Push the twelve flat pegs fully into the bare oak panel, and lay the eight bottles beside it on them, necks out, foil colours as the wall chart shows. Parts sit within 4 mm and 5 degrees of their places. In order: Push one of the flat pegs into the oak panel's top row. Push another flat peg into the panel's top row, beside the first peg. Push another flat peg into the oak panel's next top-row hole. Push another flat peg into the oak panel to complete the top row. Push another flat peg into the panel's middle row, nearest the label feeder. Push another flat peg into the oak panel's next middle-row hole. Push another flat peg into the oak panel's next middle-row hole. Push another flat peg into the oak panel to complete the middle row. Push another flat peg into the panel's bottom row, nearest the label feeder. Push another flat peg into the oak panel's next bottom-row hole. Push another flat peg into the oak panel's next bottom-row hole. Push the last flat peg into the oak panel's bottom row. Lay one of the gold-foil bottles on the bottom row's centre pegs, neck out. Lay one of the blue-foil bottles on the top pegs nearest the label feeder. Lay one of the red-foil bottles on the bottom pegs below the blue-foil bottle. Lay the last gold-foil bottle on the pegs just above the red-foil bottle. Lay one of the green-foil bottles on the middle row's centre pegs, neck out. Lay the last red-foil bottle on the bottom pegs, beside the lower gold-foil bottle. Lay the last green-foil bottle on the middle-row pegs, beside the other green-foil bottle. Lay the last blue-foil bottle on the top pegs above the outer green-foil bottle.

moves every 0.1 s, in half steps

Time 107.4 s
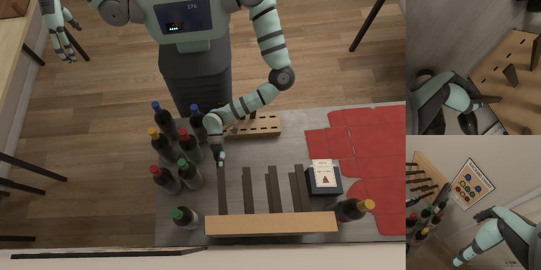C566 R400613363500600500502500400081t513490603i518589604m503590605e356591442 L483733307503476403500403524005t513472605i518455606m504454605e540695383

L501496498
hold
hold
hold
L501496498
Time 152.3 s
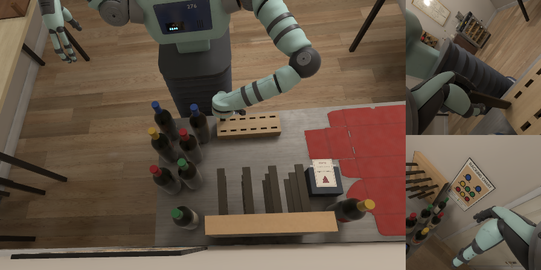C566 R400613363500600500502500400081t513490603i518589604m503590605e355591442 L485739381486599500502500400026t513480604i518441605m503441605e551665374

L501524504
hold
L500498502
Lt500499500i500502500m500501500
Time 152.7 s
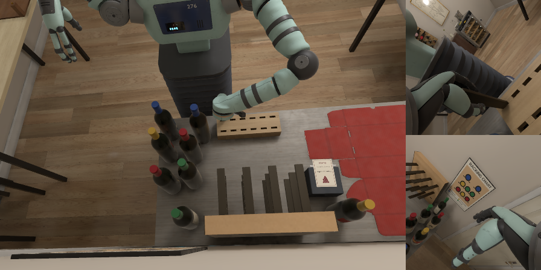C566 R400613363500600500502500400081t513490603i518589604m503590605e355591442 L485743382486599500502500400026t513480604i518441605m503441605e551667374

Lt500496500i500506500m500505500
hold
Lt500496500i500506500m500505500
Lt500497500i500506500m500505500
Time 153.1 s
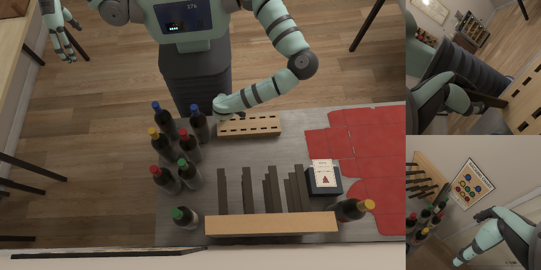C566 R400613363500600500502500400081t513490603i518589604m503590605e355591442 L485743382486599500502500400016t513476604i518448606m503447605e551667374

Lt500497500i500506500m500505500
Lt499497500i500506499m500505500
Lt499496500i500507500m500505500
Lt500496500m500505500
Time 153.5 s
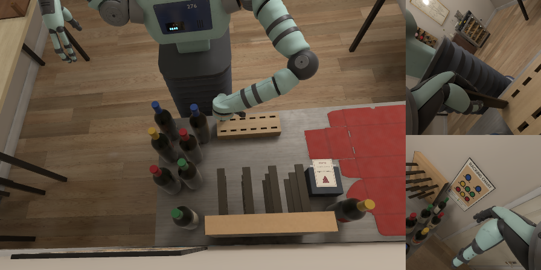C566 R400613363500600500502500400081t513490603i518589604m503590605e355590442 L485742382486599500502500400007t513473604i518454606m503453605e551667374

Lt500501500i500500499m500505500
Lt500498500i500503499m500501500
Lt500494498i500506498
L500496502
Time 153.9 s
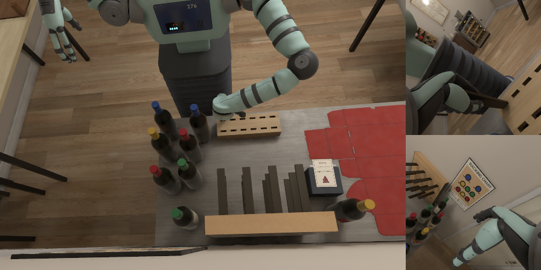C566 R400613363500600500502500400081t513490603i518589604m503590605e355590442 L485742382486599500502500400005t513473605i518456606m503454606e551667374

L500478502m500501499
L500456502
L500440492498500500500
L501434479496500501500
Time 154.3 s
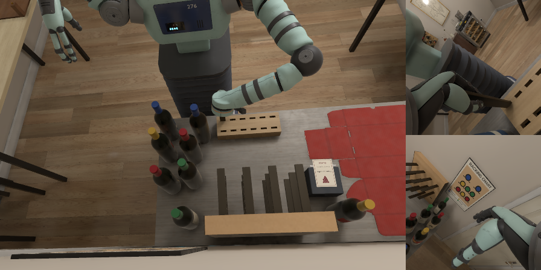C566 R400613363500600500502500400081t513490603i518589604m503590605e355591442 L485733380486599498502499400005t512473604i519456606m503455605e552662374

L500450465485500499500
L499472453471500500500
L499486451465500500500
L500492457465500500500e502478500
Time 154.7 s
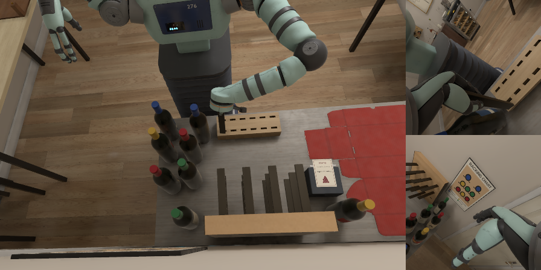C566 R400613363500600500502500400081t513490603i518589604m503590605e355590442 L485727369486596478502478403005t512473604i519457606m503454605e553655374

L501496459465500500500
L501500461463498500500
L499502461463498500500t502494499i499504499
L499506461463500500500
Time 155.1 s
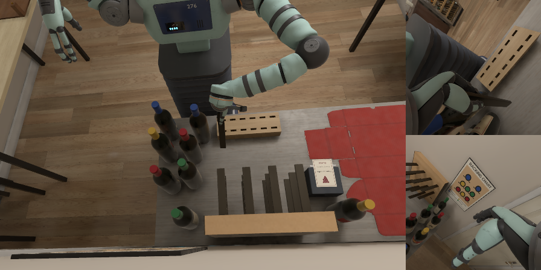C566 R400613363500600500502500400081t513490603i518589604m503590605e355590442 L484728358487587452503452412005t512473605i518456606m503454605e554653374

L500512463463500500500
L500516463463500500500
L498520466463500500500
L499522467463500500500
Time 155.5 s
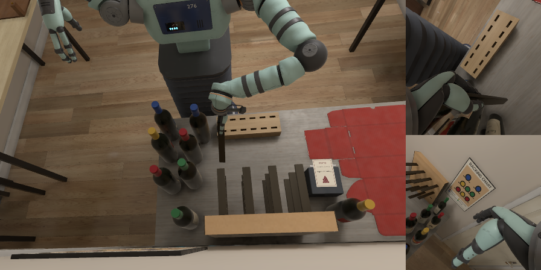C566 R400613363500600500502500400081t513490603i518589604m503590605e355590442 L484732349486571431503430428005t513473605i518456606m503455605e554657374

L501526469463500500500
L499528469463500500500
L500530471463498500500
L501532471463498500500
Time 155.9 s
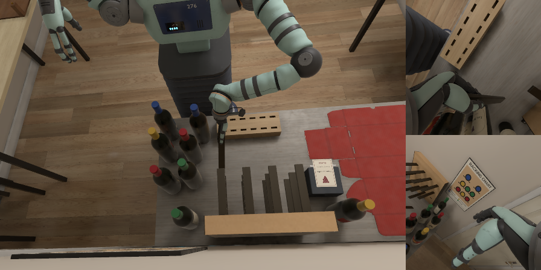C566 R400613363500600500502500400081t513490603i518589604m503590605e355590442 L484738341487549414503414450005t513473605i518456606m503455605e553665375

L500534471463500500500
L501534471463500500500
L501536471463500500500
L501536469463500500500
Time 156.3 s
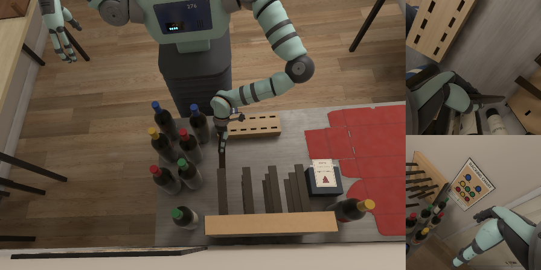C566 R400613363500600500502500400081t513490603i518589604m503590605e355590442 L484745333487524404503403475005t513473605i518456606m503455605e551677378

L499534469463500500500
L501536469463500500500
L501536469463500500500
L501536469463500500500
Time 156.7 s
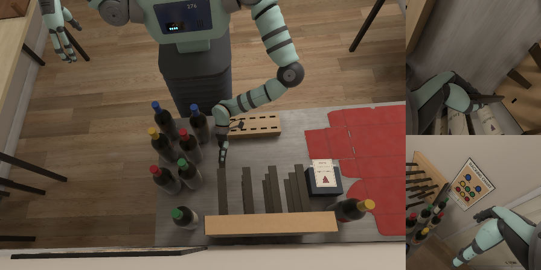C566 R400613363500600500502500400081t513490603i518589604m503590605e355590442 L484753324487497401504400502005t513473605i518456606m503455605e547689382

L502536465463498500500
L501538461465500500500
L501534461473500500500
L501528459484500500500
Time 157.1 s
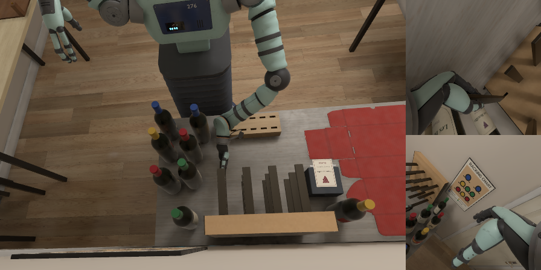C566 R400613363500600500502500400081t513490603i518589604m503590605e355590442 L483760315488475404504403525005t513473605i518456606m503455605e538699386

L502518465492500500500
L502506473
L504498481
L504496489
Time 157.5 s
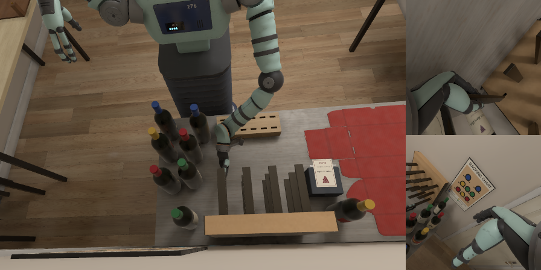C566 R400613363500600500502500400081t513490603i518589604m503590605e355590442 L484761309488473405504404527005t513473605i518456606m503455605e532700385

L501498496
hold
hold
L502500500499494504500
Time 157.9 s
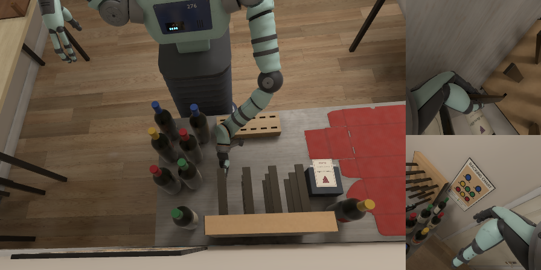C566 R400613363500600500502500400081t513490603i518589604m503590605e355590442 L484761308488473404504404527005t513473605i518456606m503455605e532700385

L501502498498488509500
L501502498t500493498
L501498496500496502500
L501496496
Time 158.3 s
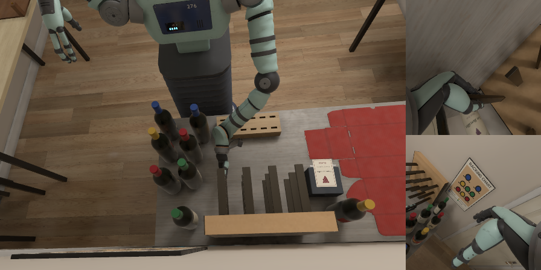C566 R400613363500600500502500400081t513490603i518589604m503590605e355590442 L484762307495472404506404527005t512473605i518456606m503455605e529702385

hold
hold
hold
L500496498
L498496492
